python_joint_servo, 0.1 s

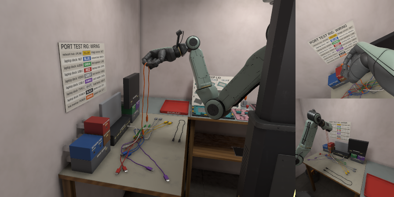R joints -57 28 128 44 -99 51, 185 549 444, -72 44 -53, 52 86 1, 0, tips 23 47 129, 25 61 130, 8 54 76, -14 52 67. Torso joints 677. Base. Camera -743 310 545, 94 23 -27, 24 -97 1
arm.servo_j([-1.000, 0.496, 2.231, 0.776, -1.720, 0.890])
arm.gripper.move(0.000)
arm.move_thumb(0.023, 0.047, 0.129)
arm.move_index(0.025, 0.061, 0.130)
arm.move_middle(0.008, 0.054, 0.076)
arm.move_ring(-0.014, 0.052, 0.067)
torso.move(0.677)
base.move(0.000, 0.000, 0.000)

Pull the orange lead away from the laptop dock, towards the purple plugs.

arm.servo_j([-0.995, 0.562, 2.238, 0.849, -1.757, 0.961])
arm.move_thumb(0.023, 0.053, 0.126)
arm.move_index(0.027, 0.055, 0.127)
arm.move_middle(0.008, 0.053, 0.076)
base.move(0.000, 0.000, 0.001)
